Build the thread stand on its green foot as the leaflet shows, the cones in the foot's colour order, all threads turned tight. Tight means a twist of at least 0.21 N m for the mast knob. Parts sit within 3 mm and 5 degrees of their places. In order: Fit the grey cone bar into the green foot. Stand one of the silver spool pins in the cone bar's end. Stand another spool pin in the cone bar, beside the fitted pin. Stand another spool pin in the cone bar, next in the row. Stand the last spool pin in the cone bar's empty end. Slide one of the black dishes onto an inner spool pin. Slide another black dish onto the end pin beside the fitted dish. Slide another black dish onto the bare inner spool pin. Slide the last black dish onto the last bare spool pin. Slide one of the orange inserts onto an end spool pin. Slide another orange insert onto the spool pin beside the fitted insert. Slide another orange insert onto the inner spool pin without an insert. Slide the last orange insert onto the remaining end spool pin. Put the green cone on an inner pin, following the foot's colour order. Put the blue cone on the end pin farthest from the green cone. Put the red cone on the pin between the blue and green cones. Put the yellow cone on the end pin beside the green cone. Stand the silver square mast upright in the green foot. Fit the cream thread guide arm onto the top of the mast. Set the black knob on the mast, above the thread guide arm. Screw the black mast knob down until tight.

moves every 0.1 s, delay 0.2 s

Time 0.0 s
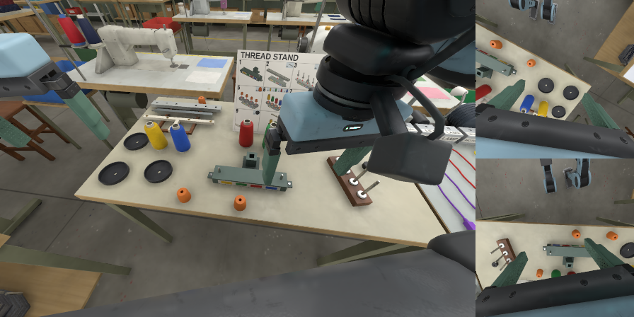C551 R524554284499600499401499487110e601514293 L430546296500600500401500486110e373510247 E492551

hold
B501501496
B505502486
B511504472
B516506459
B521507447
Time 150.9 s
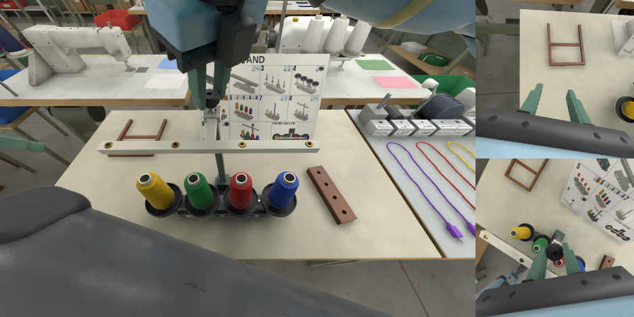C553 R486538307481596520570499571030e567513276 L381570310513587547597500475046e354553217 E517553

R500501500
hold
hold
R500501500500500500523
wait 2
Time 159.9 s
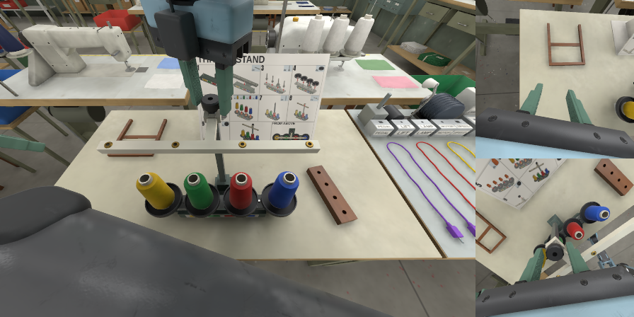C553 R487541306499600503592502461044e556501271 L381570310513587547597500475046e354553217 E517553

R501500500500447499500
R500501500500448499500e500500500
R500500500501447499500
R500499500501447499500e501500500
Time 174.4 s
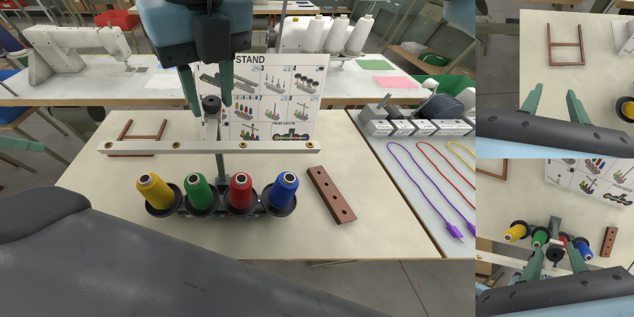C553 R487541306499600503582499557044e556505273 L381570310513587547597500475046e354553217 E517553

R500500500500449499500
R500500500501449499500
R500501500500449499500e500499499
R500500500500449499500e500496498
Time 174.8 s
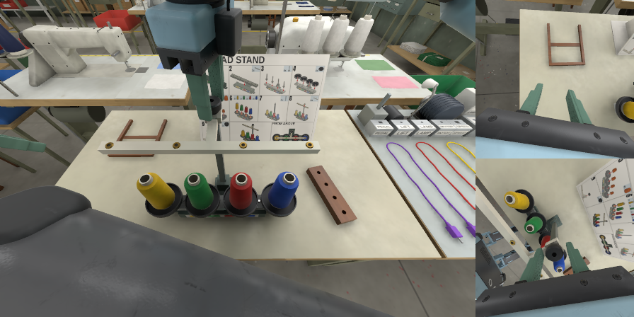C553 R487542306499600502510498599044e556507274 L381570310513587547597500475046e354553217 E517553

R500499500500449499500
R500500500500449499500e500498499
R500500500500449499500
R500499500501450499500e500502501
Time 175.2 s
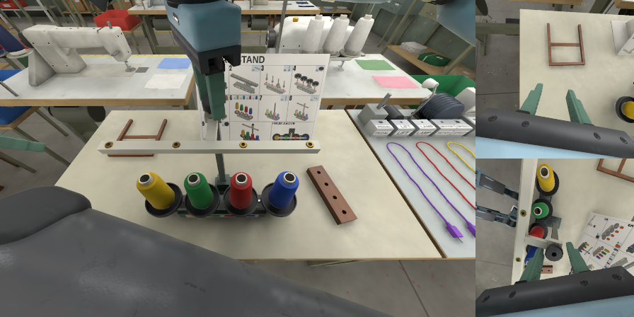C553 R487541306499600502445498584044e556506274 L381570310513587547597500475046e354553217 E517553

R500501500500450499500e500498499
R500501500500447499500e501496498
R500500500500445499500
R500500500500446499500e501499499
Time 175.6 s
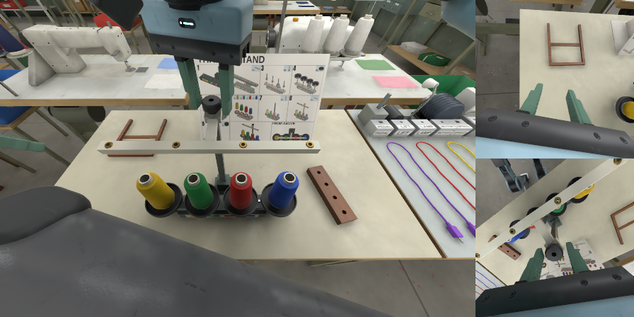C553 R487541306499600502403499522044e556505274 L381570310513587547597500475046e354553217 E517553

R500500500500448499500
R500499500501461499500
R500500500500481499500
R500500500500495500500
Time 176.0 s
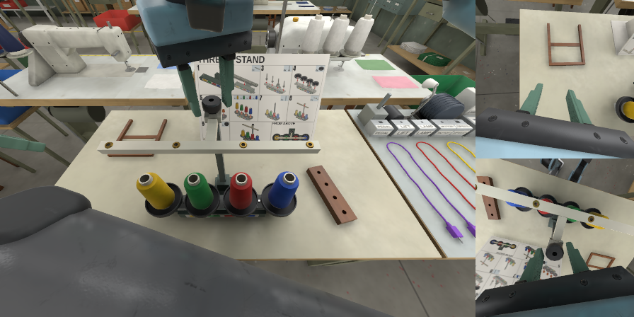C553 R487541306499600502415500447044e556505274 L381570310513587547597500475046e354553217 E517553

hold
hold
R500500500500500500470
hold
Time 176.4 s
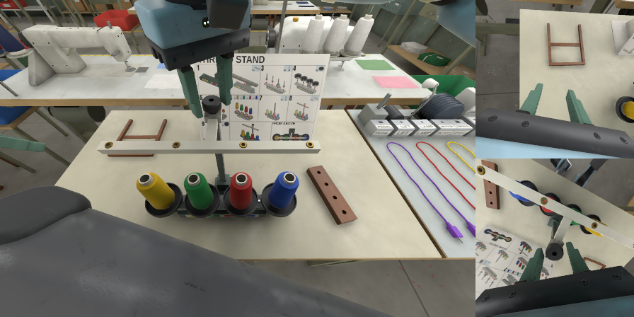C553 R487541306499600502421501439044e556506274 L381570310513587547597500475046e354553217 E517553

hold
hold
R500500500500513500500
R500500500500535501500e501491496
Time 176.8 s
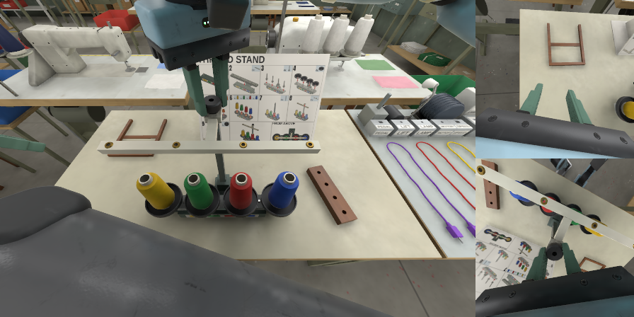C553 R487541306499600502421501439029e556506274 L381570310513587547597500475046e354553217 E517553

R500500500500551501500
R500500500499556501500
R500500500499556501500
R500500499500555501500e500488494
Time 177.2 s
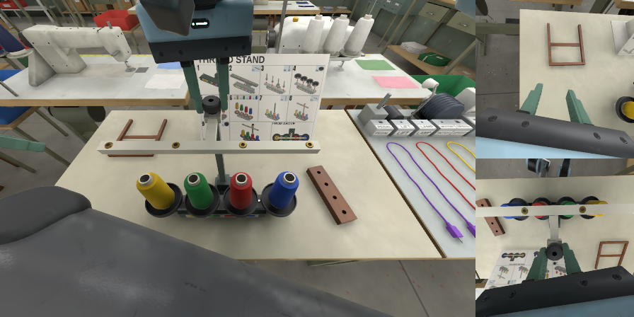C553 R487541306499600503400500491029e556503273 L381570310513587547597500475046e354553217 E517553

R500500499500556501500
R500500499499556502500
R499500500499556502500
R499501500499556501500e497487491
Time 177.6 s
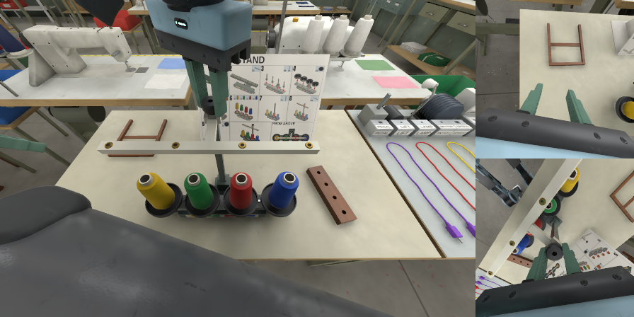C553 R487542306500600503427498568029e556499270 L381570310513587547597500475046e354553217 E517553

R499501499499554501500
R500500499500553501500e500497498
R500501499500552501500
R500501500499552502500e501502501
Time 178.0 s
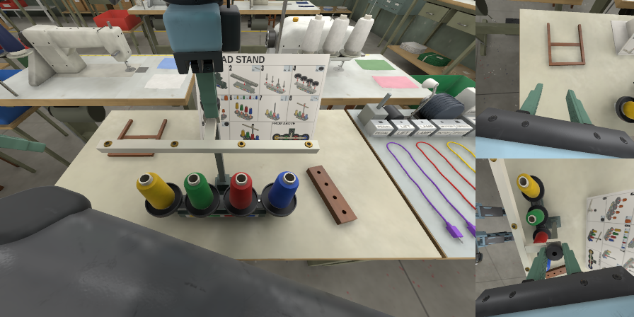C553 R487541307500600503501497600029e555494267 L381570310513587547597500475046e354553217 E517553

R500501500499550502500
R500500500500550501500e501503502
R499501500500551501500
R500501500499551502500e501501501
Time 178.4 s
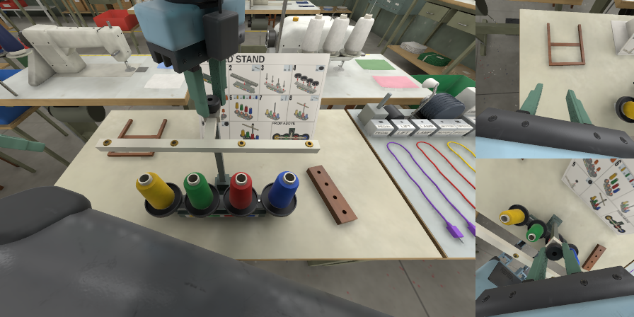C553 R487541306500600503570498571029e555493267 L381570310513587547597500475046e354553217 E517553

R500501500500552502500
R499501500500551501500e500501501
R499501500499551501500
R500501500500551501500e501503502
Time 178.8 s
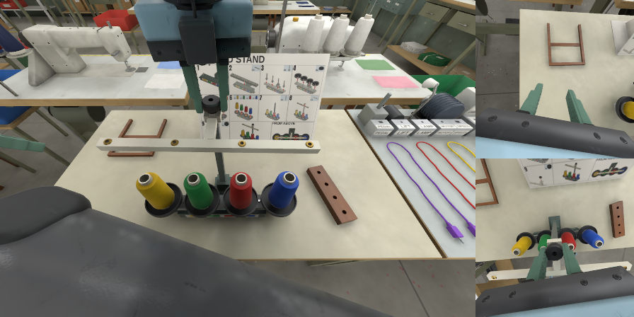C553 R487541306500600503600500493029e555493267 L381570310513587547597500475046e354553217 E517553

R500501500500551501500
R500501500500551502500e501501501
R500501500500550501500e501501501
R500501500499551501500e501503502
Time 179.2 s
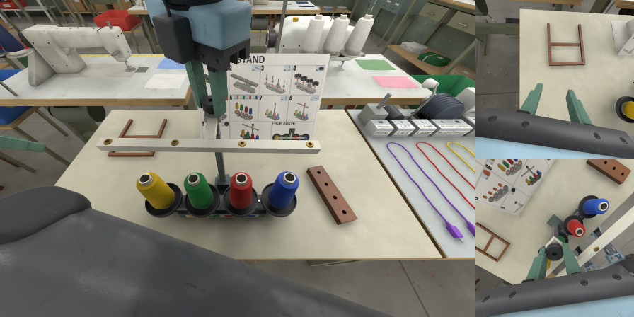C553 R487541306500600503573502432029e555493267 L381570310513587547597500475046e354553217 E517553

R500501500499551501500e501501500
R500501500500548501500e500499499
R500501500500532501500
hold
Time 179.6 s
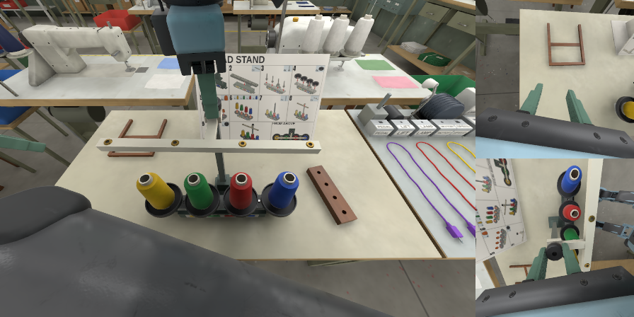C553 R487542306500600503506503400029e555494267 L381570310513587547597500475046e354553217 E517553

hold
hold
R500501500500500500515
hold
R500500500
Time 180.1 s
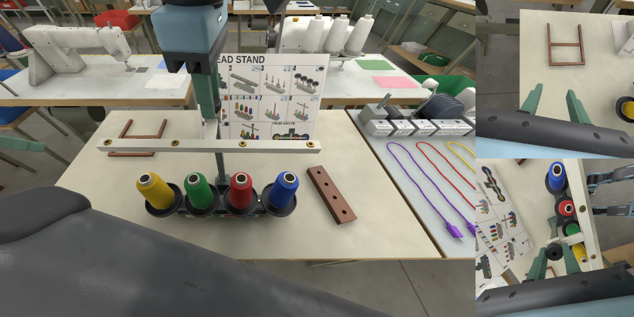C553 R487542306500600503486503401029e555493267 L381570310513587547597500475046e354553217 E517553

hold
R500499500500489500500
R500500500500467500500
R500500501500451499500
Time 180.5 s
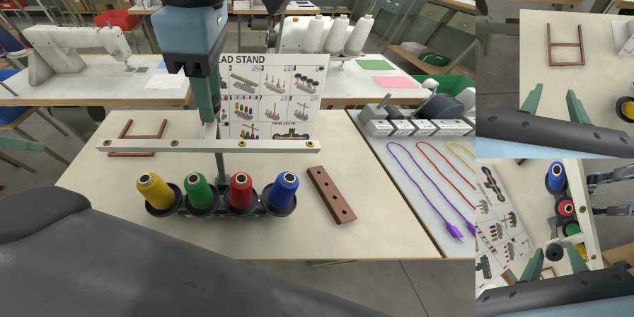C553 R487542306500600503486503401044e555493267 L381570310513587547597500475046e354553217 E517553

R500500501500445499500
R500500500500444499500
R501500500500444499500
R500500500501445499500
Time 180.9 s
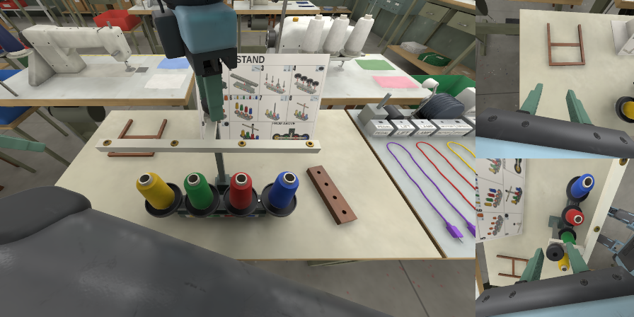C553 R487542306499600502548502413044e556497269 L381570310513587547597500475046e354553217 E517553

R500500500501445499500
R500500500500444499500
R500501500500443499500
R500500500501445499500
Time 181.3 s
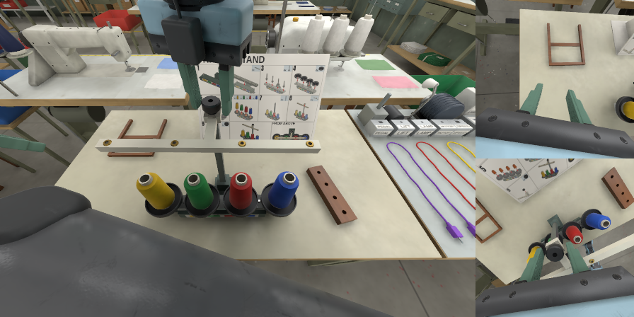C553 R487541306499600503597501478044e556502272 L381570310513587547597500475046e354553217 E517553

R500500500501447499500e499501501
R500500500500449499500e499497499
R500500500500449499500
R500500500500449499500e499499500
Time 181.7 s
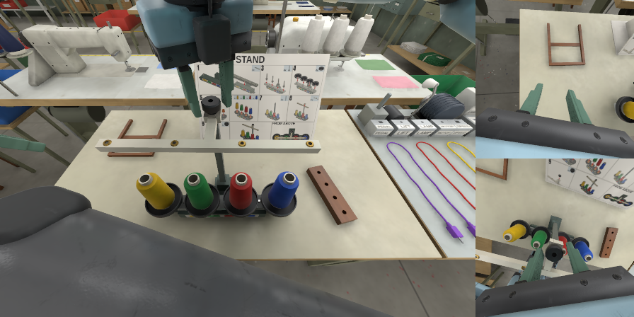C553 R487542306499600502576499565044e556505273 L381570310513587547597500475046e354553217 E517553

R500501500500449499500e500498499
R500500500501449499500
R500500500501449499500e500501501
R500500500500449499500e499497499
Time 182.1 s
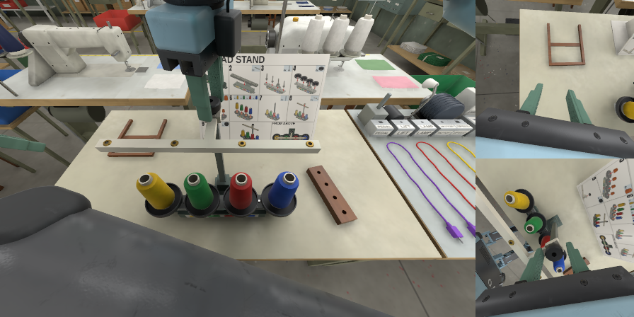C553 R487542306499600502510498600044e556506274 L381570310513587547597500475046e354553217 E517553

R500500500500449499500
R500500500500449499500e499502501
R500500500500448499500e499497499
R500500500500446499500
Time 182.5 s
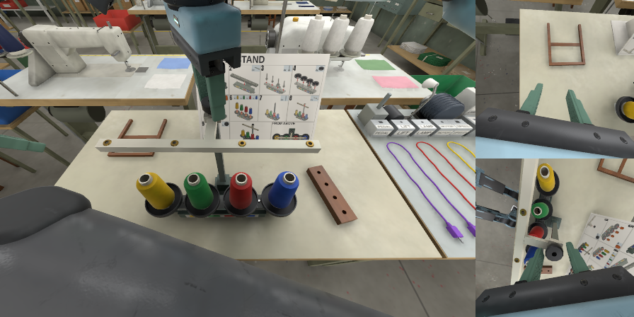C553 R487542306499600502445497584044e556506274 L381570310513587547597500475046e354553217 E517553

R500500500501445499500e500501501
R500500500500447499500e500497499
R500500500500448499500
R500500501501449499500e499504502
